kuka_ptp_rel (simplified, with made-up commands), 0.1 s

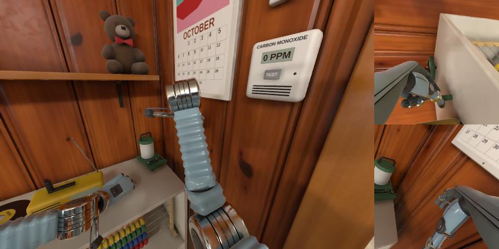R joints 78 -19 1 93 -27 -115 15, 571 84 278, 0 0 -100, 100 0 0, 108, tips 16 23 126, 25 155 127, 7 155 127, -11 156 122, -28 156 103. L joints 9 83 -24 129 6 -52 28, 508 367 39, 31 67 -68, -91 42 0, 1, tips 17 -70 127, 16 -107 127, 7 -69 81, -9 -63 71, -20 -61 62. Torso joints 390. Camera 138 16 491, 93 15 -32, 16 -99 0

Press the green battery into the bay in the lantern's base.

L: PTP_REL {A1 -0.03, A2 -0.11, A3 -0.06, A4 -0.54, A5 -0.11, A6 0.50, A7 -0.05}
L: GRIP(0.3)
